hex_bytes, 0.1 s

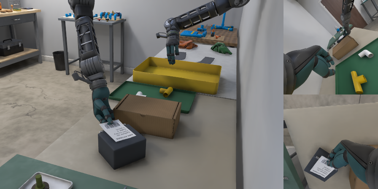R -94 448 766, 54 27 -80, -15 96 22, 0, tips 15 42 124, 23 51 126, 7 53 125, -10 41 59. L 165 354 1223, 14 91 -38, 18 36 92, 14, tips 15 -32 124, 24 -62 125, 6 -61 125, -10 -41 66. Base. Camera 1330, 2 40 91, 100 -4 0

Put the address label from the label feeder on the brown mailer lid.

8007BB7C97E77FC807FFF80080080080080080080080080080080C7E4800800800800800800D96800800800800800800800800800800800800800800800
